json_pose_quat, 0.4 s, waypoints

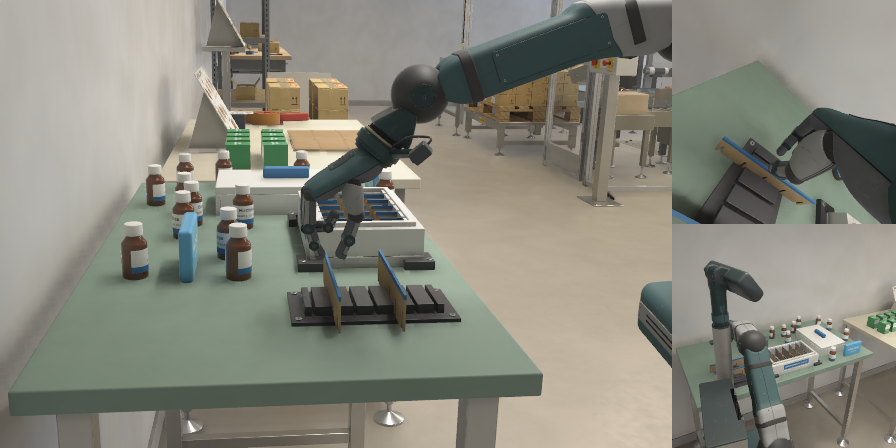R -11 664 95, 1 0 -100, -10 100 0, 4, tips 15 33 124, 15 61 126, 6 44 74. Base. Camera -1004 607 393, 97 5 -26, 6 -100 2
{"arm": {"position": [-0.011, 0.664, 0.095], "rotation": [0.005, -0.049, 0.999, 0.001], "gripper": 0.004, "thumb": [0.015, 0.033, 0.124], "index": [0.015, 0.061, 0.126], "middle": [0.006, 0.044, 0.074]}, "base": [0.000, 0.000, 0.000]}

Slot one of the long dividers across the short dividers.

{"arm": {"position": [-0.009, 0.665, 0.095], "rotation": [0.006, -0.048, 0.999, 0.001], "index": [0.015, 0.062, 0.126]}, "base": [0.051, 0.003, 0.103]}
